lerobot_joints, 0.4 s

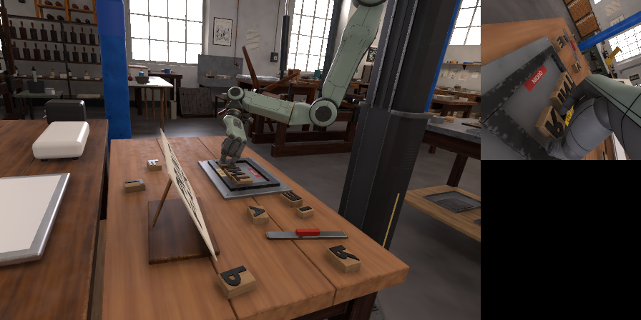R joints 32 6 93 45 -105 -127, 494 -87 42, 39 8 -92, -12 99 4, 32, tips 20 21 149, 20 91 150, 8 53 79, -13 50 71. Torso joints 788. Base. Camera 737 877 403, -28 -90 -34, -96 27 8
{"j1.pos": 32.2, "j2.pos": 5.9, "j3.pos": 92.8, "j4.pos": 45.2, "j5.pos": -105.0, "j6.pos": -126.7, "grip.pos": 28, "thumb_x.pos": 19.8, "thumb_y.pos": 20.6, "thumb_z.pos": 148.8, "index_x.pos": 19.8, "index_y.pos": 91.0, "index_z.pos": 150.2, "middle_x.pos": 8.3, "middle_y.pos": 53.2, "middle_z.pos": 79.4, "ring_x.pos": -13.4, "ring_y.pos": 50.3, "ring_z.pos": 70.7, "t1.pos": 788.2, "forward.pos": 0.0, "left.pos": 0.0, "turn_left.pos": 0.0}

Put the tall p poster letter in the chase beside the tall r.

{"j1.pos": 31.0, "j2.pos": 5.3, "j3.pos": 99.0, "j4.pos": 46.3, "j5.pos": -107.1, "j6.pos": -120.9, "grip.pos": 30, "thumb_x.pos": 19.8, "thumb_y.pos": 18.0, "thumb_z.pos": 148.8, "index_x.pos": 19.8, "index_y.pos": 94.4, "index_z.pos": 150.2, "middle_x.pos": 8.2, "middle_y.pos": 52.6, "middle_z.pos": 88.4, "ring_x.pos": -13.4, "ring_y.pos": 48.7, "ring_z.pos": 77.7, "t1.pos": 788.2, "forward.pos": 0.0, "left.pos": 0.0, "turn_left.pos": 0.0}
